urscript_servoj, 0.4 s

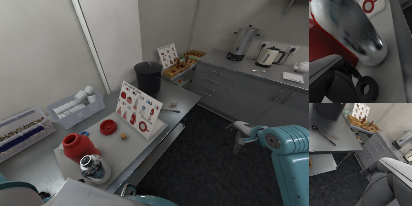R joints 14 26 -7 127 20 -97 20, 428 -266 287, 0 0 -100, 100 0 0, 96, tips 15 -12 123, 21 106 124, 4 106 125. L joints -53 -2 35 112 60 -34 -47, 88 408 51, 1 0 -100, -99 -17 -1, 33, tips 15 -13 125, 16 -78 126, 6 -44 69. Torso joints 477. Base. Head 14 43. Camera 105 20 740, 71 18 -68, 25 -97 0
servoj([0.2391, 0.4520, -0.1168, 2.2168, 0.3533, -1.6886, 0.3561]) # right
rq_move(0) # right
set_thumb([0.015, -0.012, 0.123]) # right
set_index([0.021, 0.106, 0.124]) # right
set_middle([0.004, 0.106, 0.125]) # right
servoj([-0.9335, -0.0270, 0.6082, 1.9476, 1.0410, -0.5962, -0.8229]) # left
rq_move(168) # left
set_thumb([0.015, -0.013, 0.125]) # left
set_index([0.016, -0.078, 0.126]) # left
set_middle([0.006, -0.044, 0.069]) # left
set_torso([0.477])
set_base([0.000, 0.000, 0.0000])
set_head([0.2509, 0.7519])

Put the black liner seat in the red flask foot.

servoj([-0.8903, 0.0085, 0.8393, 2.1306, 0.8972, -0.8323, -0.4189]) # left
rq_move(207) # left
set_thumb([0.016, -0.031, 0.123]) # left
set_index([0.017, -0.062, 0.123]) # left
set_middle([0.006, -0.044, 0.066]) # left
set_base([0.000, 0.000, 0.0002])
